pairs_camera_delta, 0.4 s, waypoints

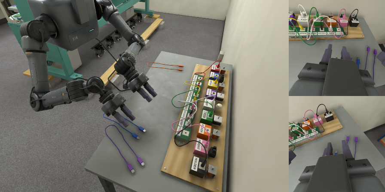R -67 108 728, 68 73 2, -59 56 -58, 33. L 36 4 833, 68 73 2, -60 56 -57, 33. Base. Camera 734, 0 -72 -69

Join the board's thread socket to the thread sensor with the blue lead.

R: position x=-2 y=+2 z=-4 rotation rx=-0.2 ry=-0.1 rz=+0.0 | L: position x=-3 y=+3 z=-4 rotation rx=-0.1 ry=-0.1 rz=+0.0 | base forward=+7 left=-50 turn_left=-2.9
